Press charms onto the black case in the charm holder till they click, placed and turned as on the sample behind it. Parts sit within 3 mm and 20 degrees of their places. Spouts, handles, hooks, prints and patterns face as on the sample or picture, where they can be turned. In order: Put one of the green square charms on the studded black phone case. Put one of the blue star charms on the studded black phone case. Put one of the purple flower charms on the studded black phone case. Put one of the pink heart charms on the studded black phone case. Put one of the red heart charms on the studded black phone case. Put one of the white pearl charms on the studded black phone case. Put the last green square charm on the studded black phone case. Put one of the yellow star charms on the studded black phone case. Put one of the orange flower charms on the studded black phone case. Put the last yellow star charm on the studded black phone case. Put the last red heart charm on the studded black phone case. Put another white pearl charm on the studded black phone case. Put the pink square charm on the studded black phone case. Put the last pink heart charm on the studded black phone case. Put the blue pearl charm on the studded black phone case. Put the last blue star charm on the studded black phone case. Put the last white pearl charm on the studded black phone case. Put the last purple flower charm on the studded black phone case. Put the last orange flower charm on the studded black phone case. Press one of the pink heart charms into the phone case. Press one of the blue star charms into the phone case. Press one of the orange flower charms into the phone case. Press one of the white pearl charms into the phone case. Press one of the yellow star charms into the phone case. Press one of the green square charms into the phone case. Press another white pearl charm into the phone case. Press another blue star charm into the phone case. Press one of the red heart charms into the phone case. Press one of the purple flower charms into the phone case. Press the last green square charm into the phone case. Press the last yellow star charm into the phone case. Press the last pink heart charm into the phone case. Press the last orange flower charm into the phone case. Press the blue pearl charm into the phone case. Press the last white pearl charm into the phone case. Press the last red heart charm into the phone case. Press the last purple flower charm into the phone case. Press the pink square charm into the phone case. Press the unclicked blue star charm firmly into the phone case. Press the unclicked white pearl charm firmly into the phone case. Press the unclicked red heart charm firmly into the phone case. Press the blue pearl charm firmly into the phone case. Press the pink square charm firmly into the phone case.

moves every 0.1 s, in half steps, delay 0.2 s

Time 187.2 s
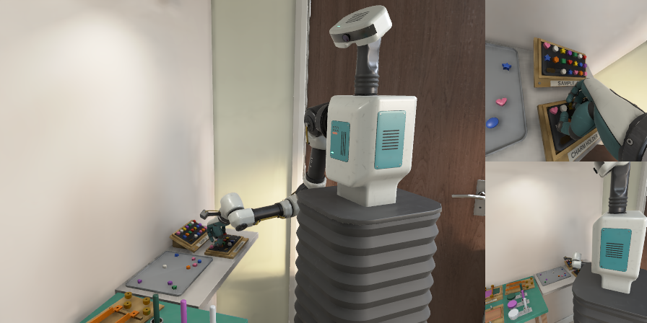C511 R473650593498600503449496586012t517528606i518566608m506544574r491540566l478539559e566601589

R492480480500496500500
R485484463502494499500
R477488447502494499500
R471498427500494500500
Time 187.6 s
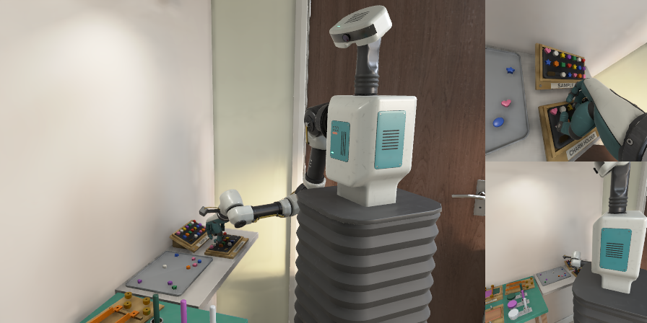C511 R472646591498600504448496585012t518528606i518566608m506544574r491540566l478539560e565601589

R464506415500492500500
R462512411500492500500
R464516415500492500500
R468518426500492500500
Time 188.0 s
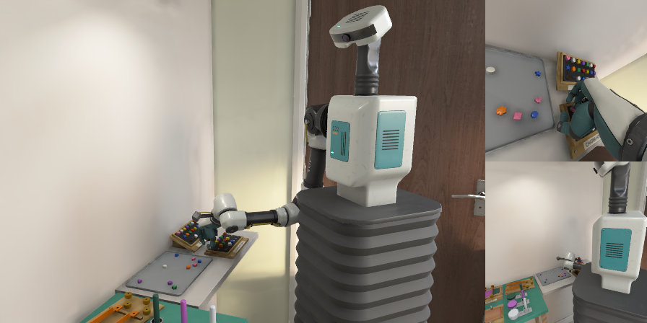C511 R466647576498600504444496583012t518528606i518566608m506544574r491540566l478539560e560606573

R475516439500492500500
R482514457498494501500
R489512470498494501500
R495508482
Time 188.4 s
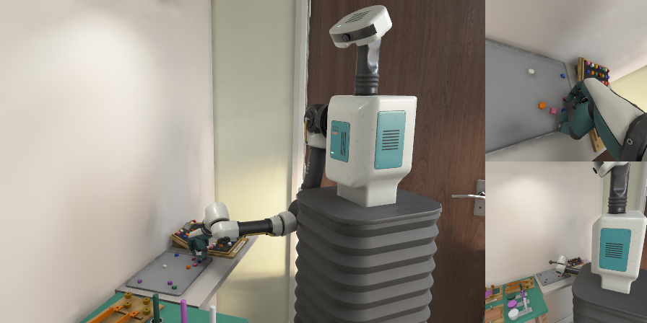C511 R459650562498600504439496579012t518528606i518566608m506544574r491540566l478539560e555607557

R497504490
R500500496500498500500
R501498497
hold
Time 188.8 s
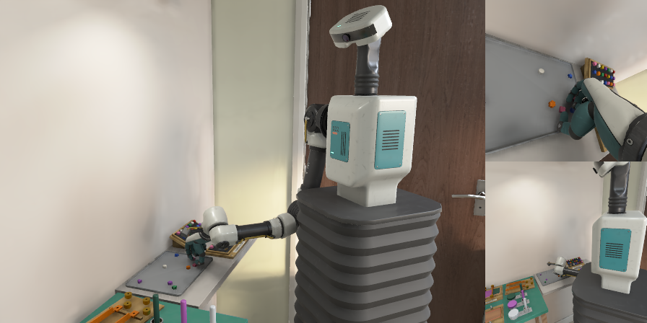C511 R458653559498600503438496578012t518528606i518566608m506544574r491540566l478539560e554607554

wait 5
R504498498
hold
R502496499
hold
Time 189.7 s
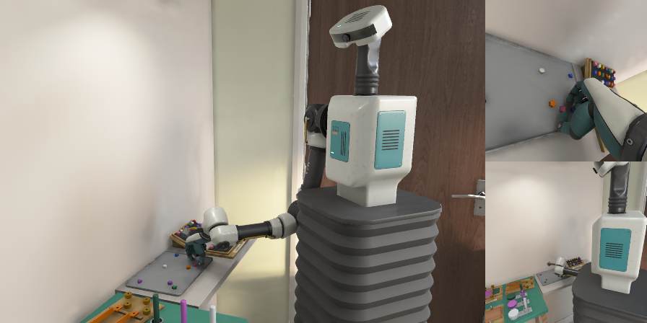C511 R458653558498600503437496578012t518528606i518566608m506544574r491540566l478539560e554607554

hold
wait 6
R501504497
R503508496501502502500
R504510498
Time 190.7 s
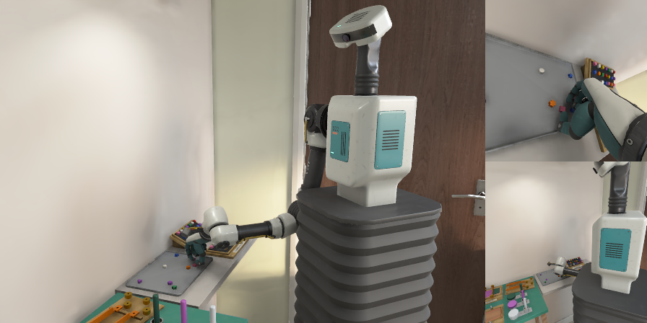C511 R458652559498600503437496578012t518528606i518566608m506544574r491540566l478539560e554607554

R504510498
R502506499
hold
hold
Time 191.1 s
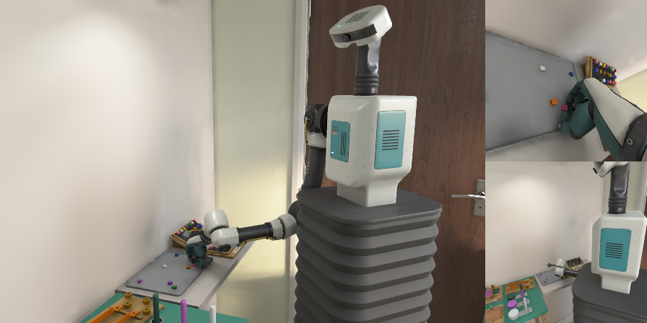C511 R459655558497600504438496578012t518528606i518566608m506544574r491540566l478539560e555607554

R501500497t500505500i500495500
R501502497
Ri500495500
Ri501494500
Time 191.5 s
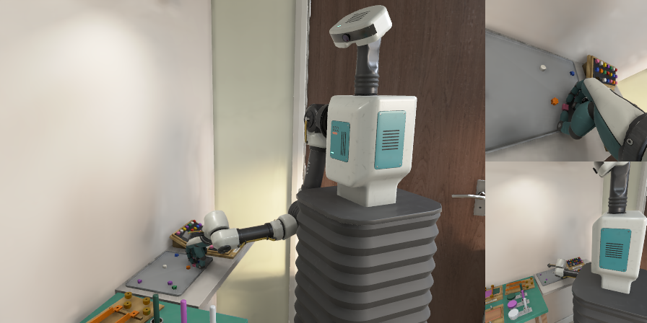C511 R459656558497600503438496578009t518530606i518564608m506544574r491540566l478539560e555607554

Rt500501500
Rt500501500i501494499
Rt500498500i500499499
Rt500500499i500499498m500500498r500500498l501500499
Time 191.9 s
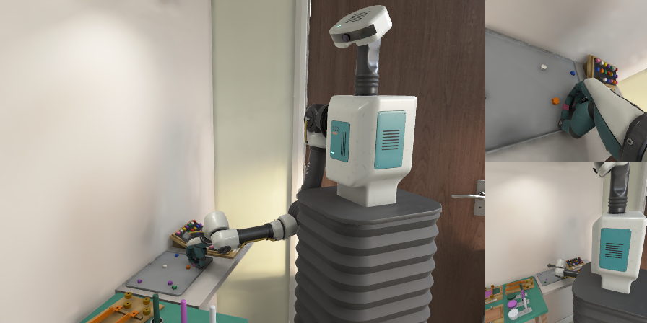C511 R459656558497600503438496578003t518533606i519558609m506544574r491540566l478539560e555607553

Rt500502499i500498499m500500497r500500497l501500498
R500494500l500500497
R500490500m500500497r499501498
R502482499r499501498
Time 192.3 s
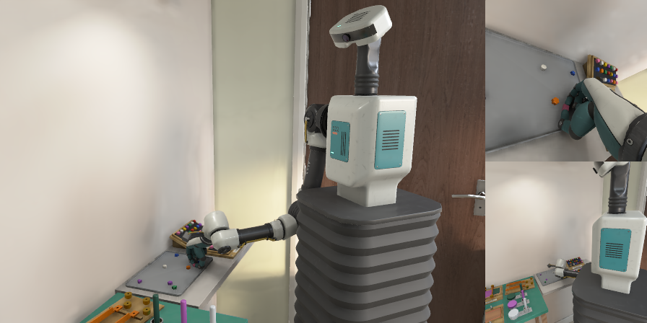C511 R459656558497600503438496578003t518533606i518558608m506544572r491540564l479539558e555607553

R501476497l500500499
R503472501500504500500
R506468508500510500500
R517468523500518500500
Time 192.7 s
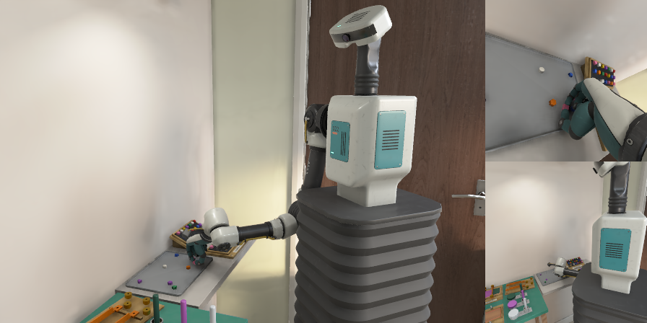C511 R459653558497600503438496578002t518534606i518558608m506544570r490541562l478540556e555607554

R527472538500526500500
R539478552500532500500
R546482566500534500500
R553488574501534497500
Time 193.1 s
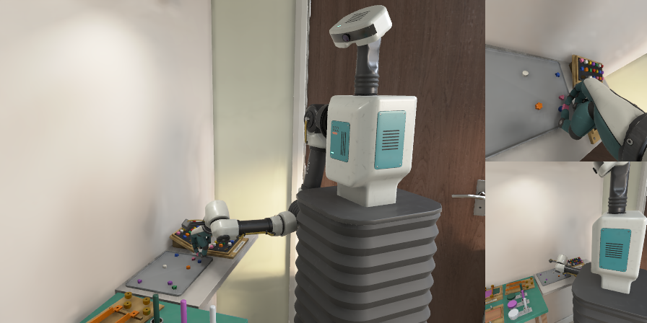C511 R462647564498600504450496587002t518534606i518558608m506544570r490541562l478540556e555607556

R556494581501536497500
R557496583500536500500
R557496583500536500500
R557496583502536499500
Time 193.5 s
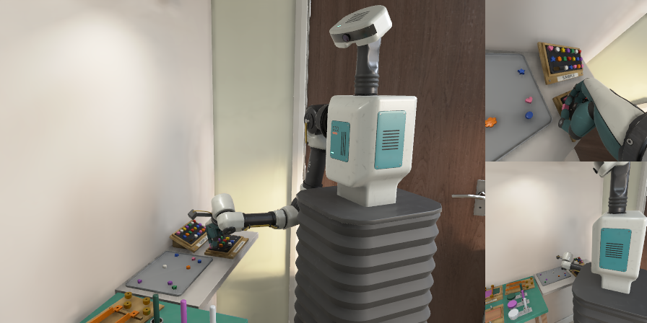C511 R473646580499600504473496596002t518534606i518558608m506544570r490541562l478540556e559606568

R557498583502536499500
R555498579502536499500
R553496576499536498500
R546498566499536498500
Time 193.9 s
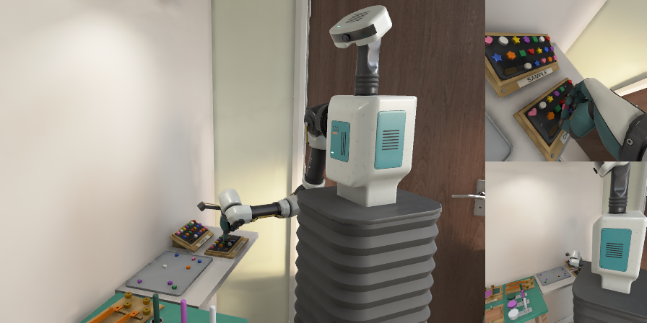C511 R485646598499600504499496600002t518534606i518558608m506544570r490541562l478540556e564602587

R538500555502536499500
R528504540502534499500
R519506528500530500500
R512506519499522498500
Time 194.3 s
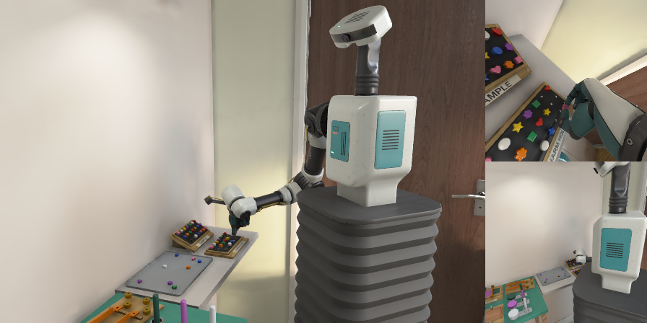C511 R494646611501600504524496597002t518534606i518558608m506544570r490541562l478540556e566592604

R507502510499514498500
R502500504500508500500
hold
hold
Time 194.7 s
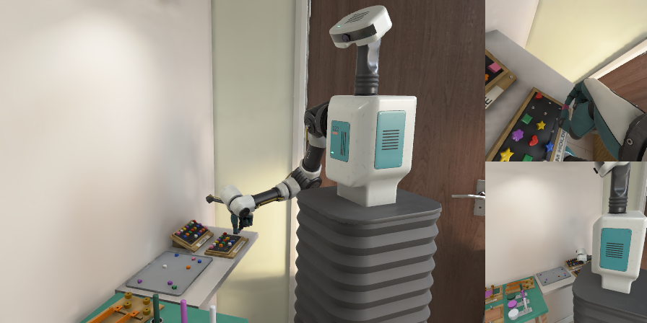C511 R497647615502600504538496593002t518534606i518558608m506544570r490541562l478540556e564588609

hold
hold
hold
R498498496
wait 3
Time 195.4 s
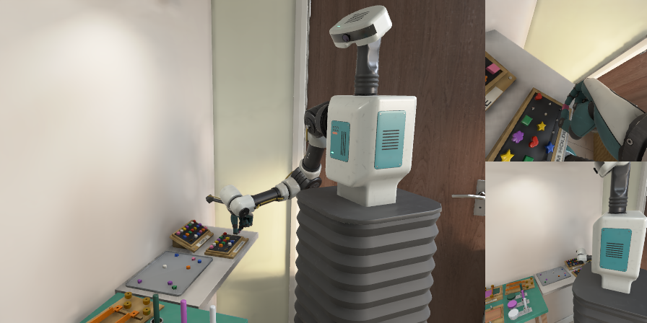C511 R497648615502600504538496592002t518534606i518558608m506544570r490541562l478540556e564588609

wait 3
R499502498
R497506499
R497510499500498500500
R497512499
R499510498
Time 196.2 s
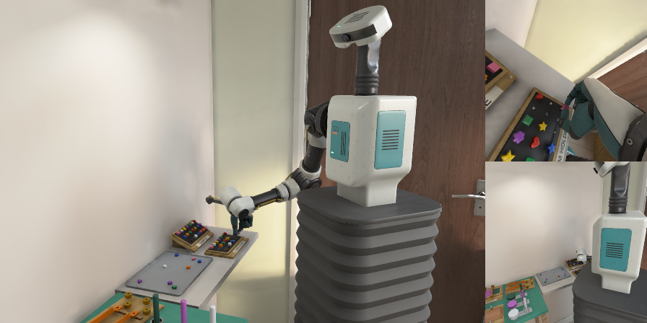C511 R497649615502600504538496592002t518534606i518558608m506544570r490541562l478540556e564589608

R499508498
hold
R499500498
hold
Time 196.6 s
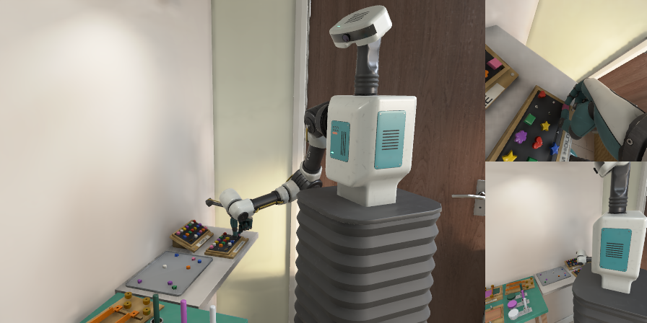C511 R496651615502600503538496593002t518534606i518558608m506544570r490541562l478540556e564590606

hold
hold
Rt500500501i500499500
Rt500498500i500502500
Rt500495501i499505500
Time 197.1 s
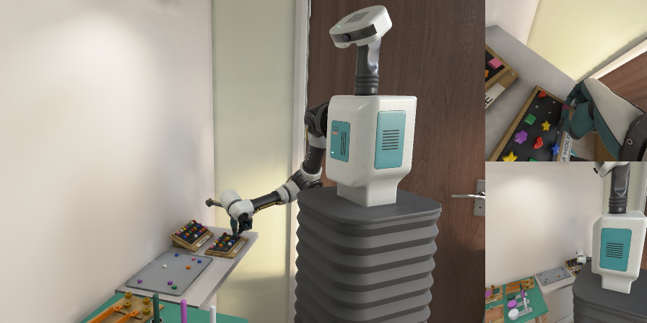C511 R496651615501600504538496593002t518534606i518558608m506544570r490541562l478540556e564591606

Rt500493500i499509499m500500501r500500501l500500501
Rt500495500i499507499m500500502r500500502l500500502
Rt500499500i500503500m500499503
Rm500500503r500500502l501500502
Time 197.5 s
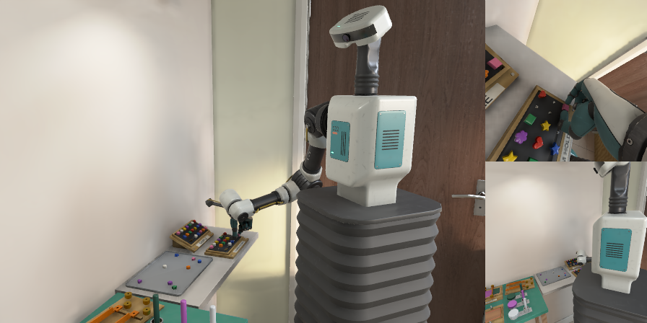C511 R496651615501600504538496593009t518529607i518563608m506544570r490541562l478540556e564591606

Ri500499500r500500502
R501496497m500500502
R501494497l500500501
R499492498r500499501
R499488498
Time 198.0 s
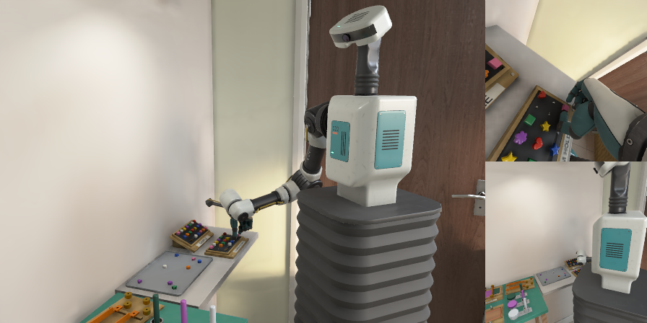C511 R496651615501600503538496593011t518528607i517566608m506543573r490541565l479539559e564591606

R499482498
R495478496
R483478493
R464480487
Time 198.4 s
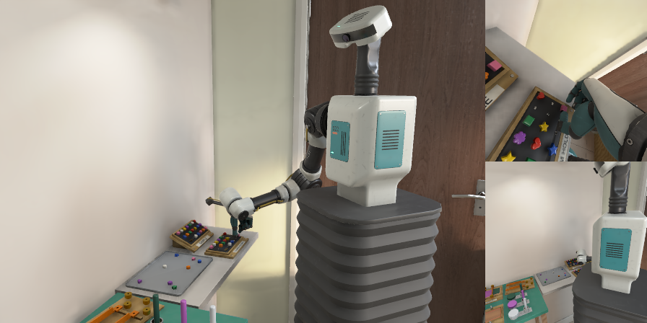C511 R496649615501600504538496593011t518528607i517566608m506543574r490540566l478539559e564589608

R445484481
R426490471502502499500
R413494460
R409496446
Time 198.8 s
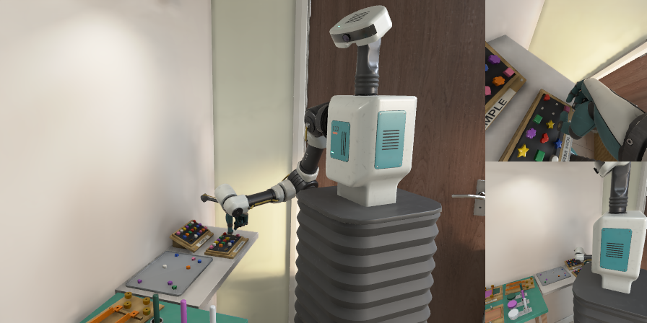C511 R490646614501600503538496593011t518528607i517566608m506543574r490540566l478539559e558591604

R412496436
R421500422501502502500
R432504414
R444508407
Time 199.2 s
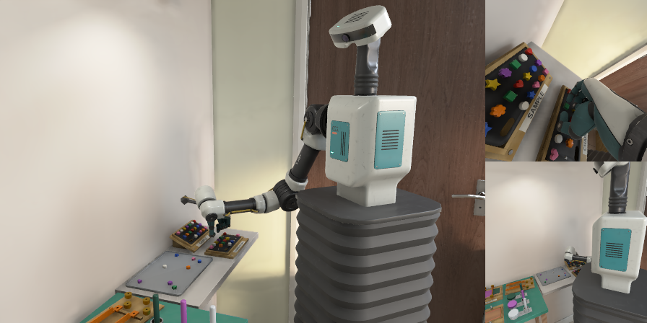C511 R472645604502600504538496592011t518528607i517566608m506543574r490540566l478539559e542598585

R456512408
R470516412500502500500
R480518420
R490516438
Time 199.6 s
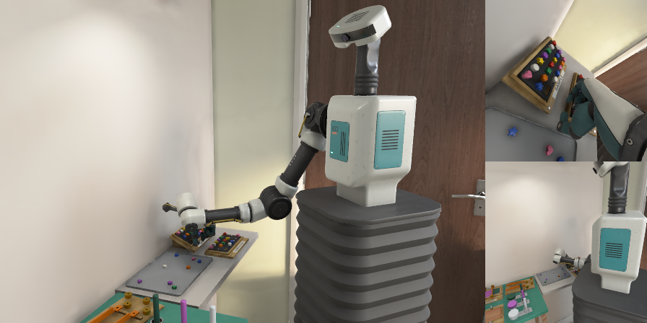C511 R459647586502600504539495592011t518528607i517566608m506543574r490540566l478539559e529598564

R496514454
R498508470
R500506482
R503502492
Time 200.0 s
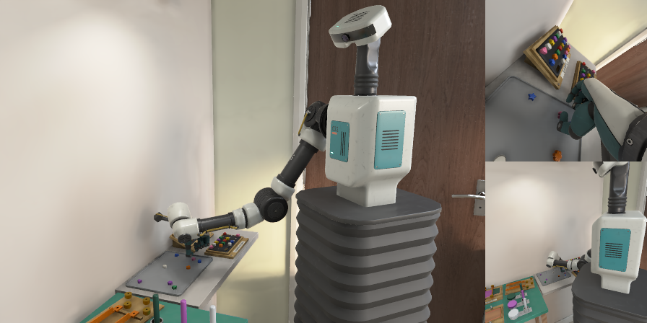C511 R456651572503600504540495591011t518528607i517566608m506543574r490540566l478539559e525596552

hold
R504496498
hold
hold
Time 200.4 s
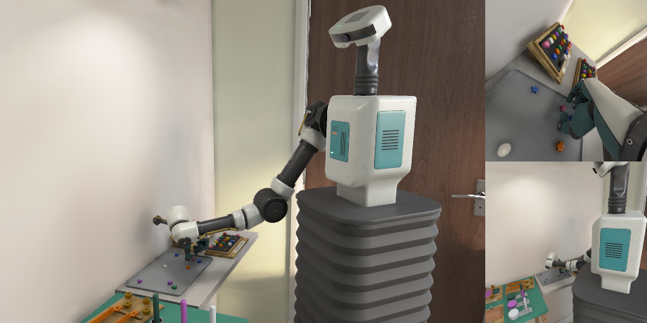C511 R456653570502600504540495591011t518528607i517566608m506543574r490540566l478539559e524596550

hold
hold
R503496501
hold
R504496500
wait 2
R502496499
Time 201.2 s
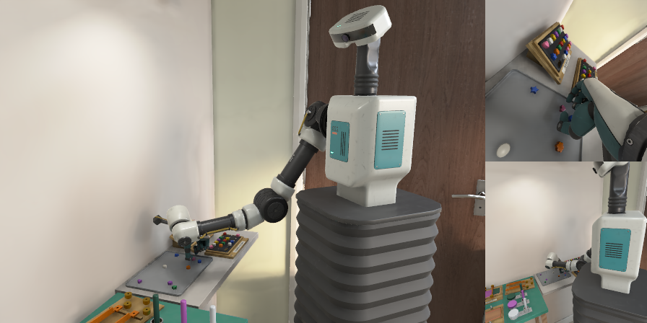C511 R456653570502600504540495591011t518528607i517566608m506543574r490540566l478539559e524596551

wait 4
R502500499499502503500
R503504496
R503506496
R503506496
R500502496
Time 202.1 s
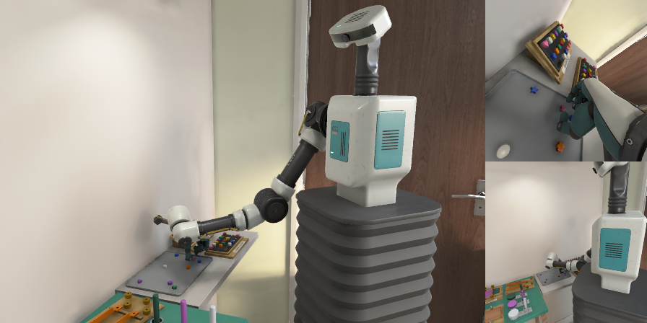C511 R456653570501600504541496591011t518528607i517566608m506543574r490540566l478539559e525596551

R499500494
R496498488
R496496484
R495496482
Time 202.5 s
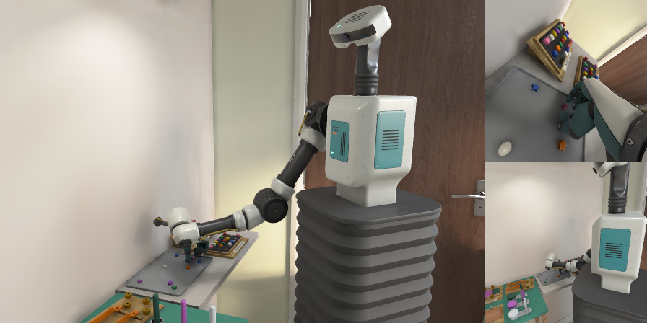C511 R456655569501600504541496591011t518528607i517566608m506543574r490540566l478539559e524596550

R495496482
R495496482
R497496486
R499496494
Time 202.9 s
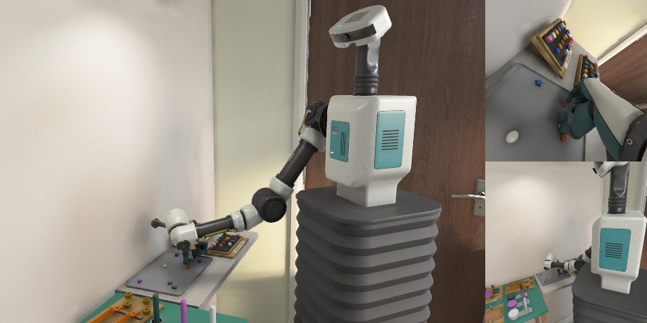C511 R454655566501600504541496591011t518528607i517566608m506543574r490540566l478539559e523595547

R503492501500500500500
R505488506
R505486506
R505488504
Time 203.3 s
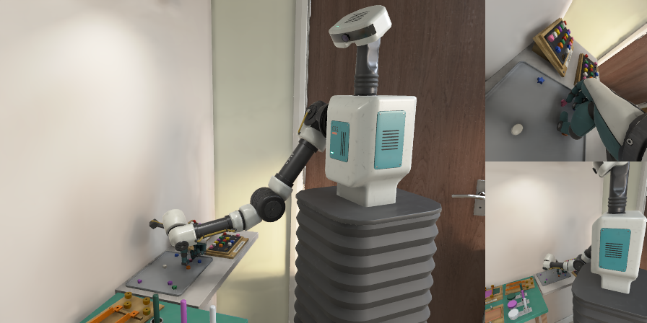C511 R454654564501600504541496591011t518528607i517566608m506543574r490540566l478539559e522594546

R504492503
hold
hold
hold
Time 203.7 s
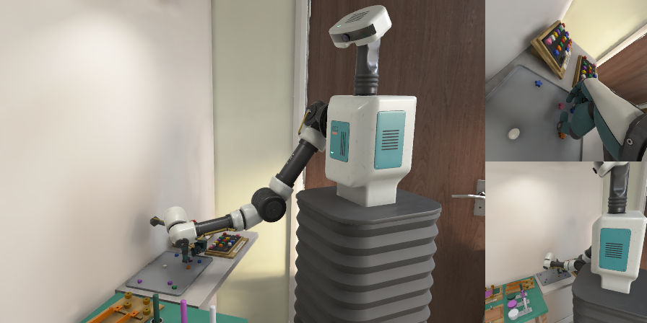C511 R454653565502600504541496591011t518528607i517566608m506543574r490540566l478539559e522595547

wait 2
R504496498500494500500
R502494499500486500500
R503494501500476500500
R501494502500468500500
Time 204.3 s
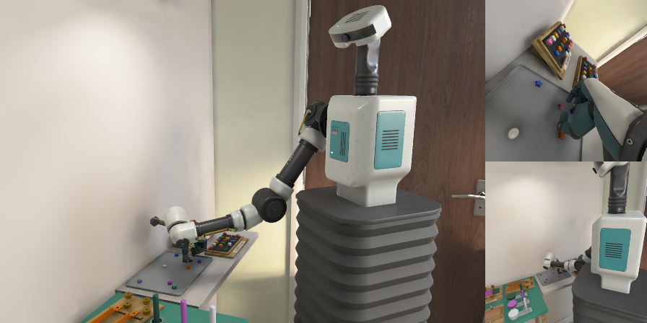C511 R454653565502600504538496592011t518528607i517566608m506543574r490540566l478539559e523595547

R503496501500464500500
R501496502501462502500
R501496502501462502500
R501496502500460500500
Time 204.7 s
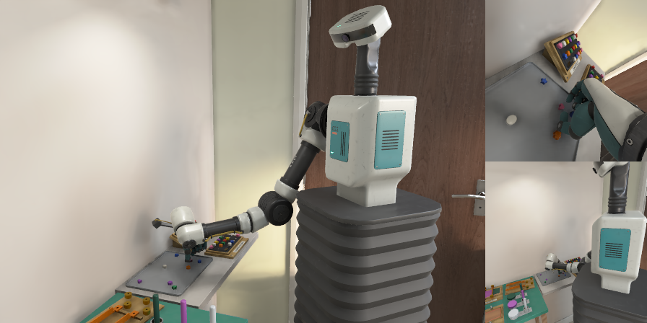C511 R454652566501600504517496599011t518528607i517566608m506543574r490540566l478539559e528598549

R501496502500460500500
R501498502501462502500
R499496503501462502500
R499496503500462500500
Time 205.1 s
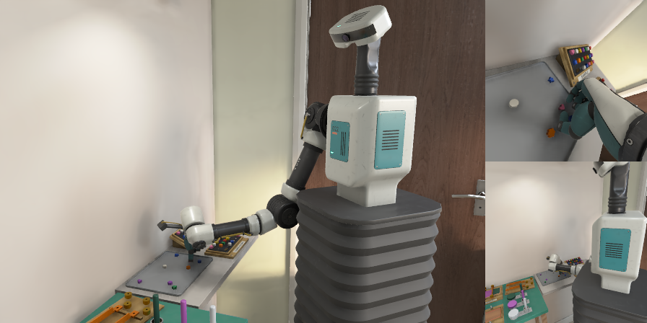C511 R454652566500600504488496599011t518528607i517566608m506543574r490540566l478539559e536602551

R501496502500462500500
R500498500500462500500
R500498500501462502500
R500498500501462502500
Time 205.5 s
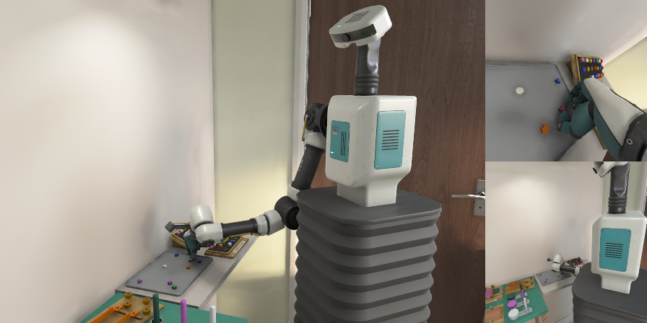C511 R454652567499600504462496592011t518528607i517566608m506543574r490540566l478539559e543604555

R501498502500466500500
R501498502498472501500
R502498499498480501500
R501500497500490500500
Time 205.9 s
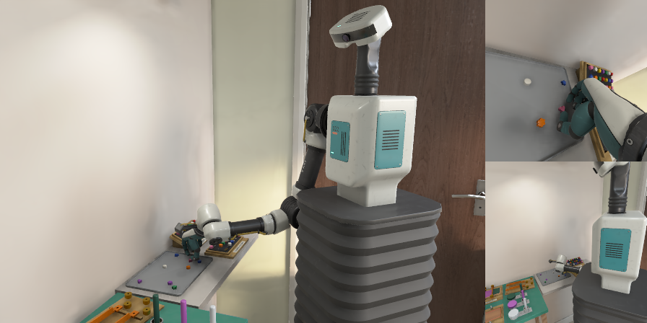C511 R453652568498600504440496580011t518528607i517566608m506543574r490540566l478539559e548606560

R501498497500496500500
hold
hold
hold
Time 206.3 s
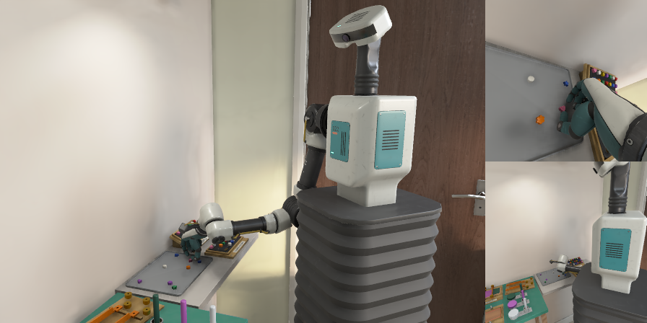C511 R453652567497600503434496575011t518528607i517566608m506543574r490540566l478539559e550606562

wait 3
R500502500500498500500
R500508500502496499500
R503510501502496499500
R502508499501496502500
R502506499
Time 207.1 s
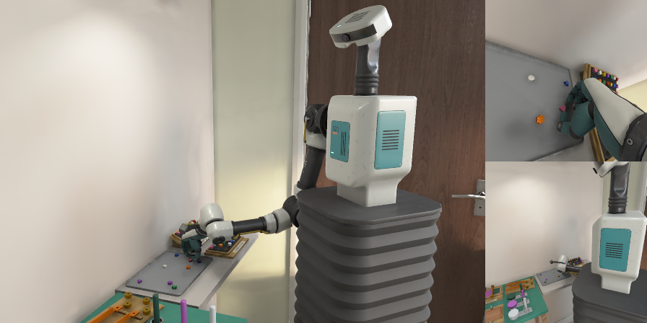C511 R453654568498600503433496574011t518528607i517566608m506543574r490540566l478539559e551606563

hold
hold
hold
R501500497t500505500i501495500
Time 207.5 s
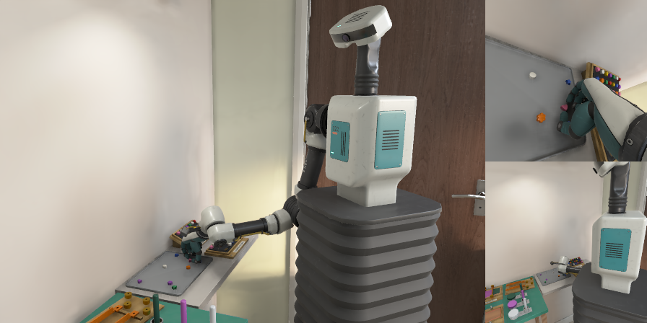C511 R453655568497600503432496573011t518528607i517566608m506543574r490540566l478539559e551606563

hold
R500500500i501495500
R500498500i500495500
Ri500495500
Rt500502500i500497500
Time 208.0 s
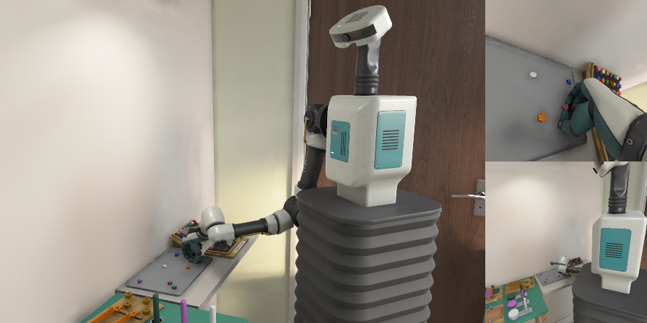C511 R453656568497600503432496573004t518533607i518561608m506543574r490540566l478539559e551606563

Rt500499499i500499499m500500499r500500499
Rt500500498m500500498r500501498l501500498
Rt500502498i500497498m500500497r500500497
R502494499m500500497r500500497l501500497
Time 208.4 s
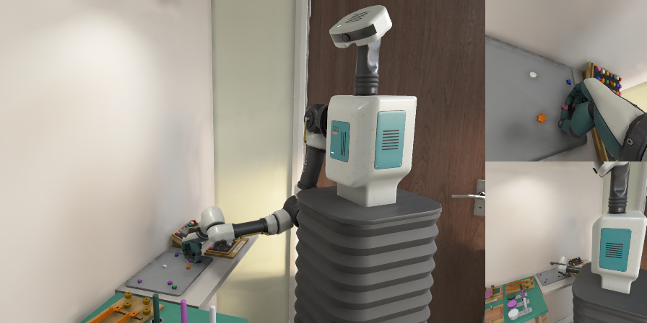C511 R453656568497600503432495573003t518533607i518559609m506543574r490540566l478539559e551606563

R502490499t500502500r500500498
R502482499m500501498r500501498
R501476497
R503470501
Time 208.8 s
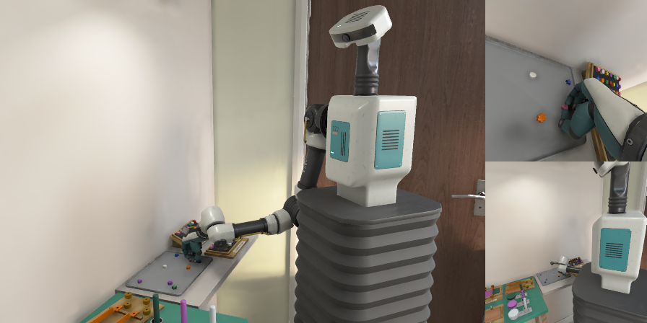C511 R453655568497600503432496573002t517533606i518558608m506543571r490540563l479539557e551606563

R510468506500502500500
R520470517500504500500
R533472528499506498500
R544476540500508500500
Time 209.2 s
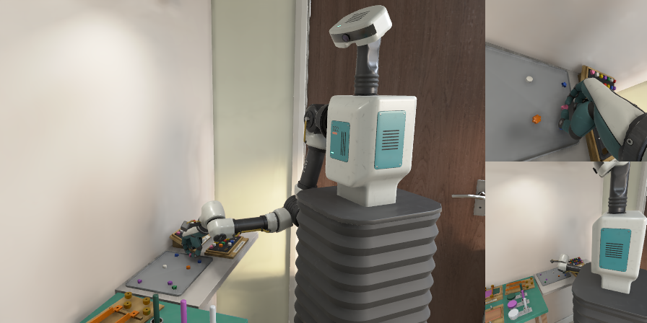C511 R454650569497600503432495573003t517533607i518558608m506544569r490541562l479539556e552606564

R556482550500508500500
R564488557500508500500
R569494563500508500500
R568496564502506499500
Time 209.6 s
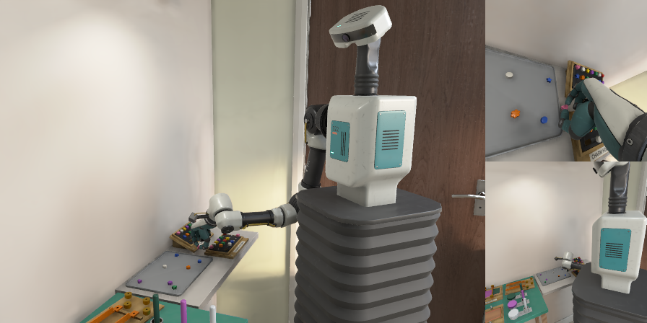C511 R462646576497600503436496577003t517533607i518558608m506544569r490541562l479539556e559605573

R570498565501506497500
R567498562499508498500
R564498557500508500500
R553498549500508500500
